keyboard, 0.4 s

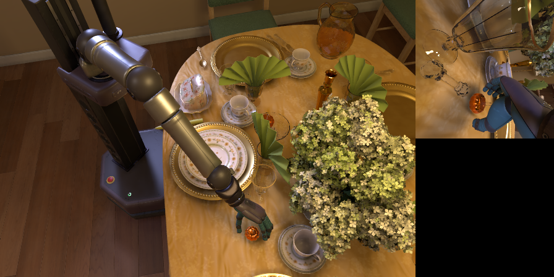R 75 1045 329, -6 85 -52, 99 0 -12, 67, tips 15 6 125, 21 87 125, 4 87 125, -12 88 121, -28 90 109. Camera 1080, -6 83 56, 100 7 0

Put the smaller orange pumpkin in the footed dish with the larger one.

> f8 x1
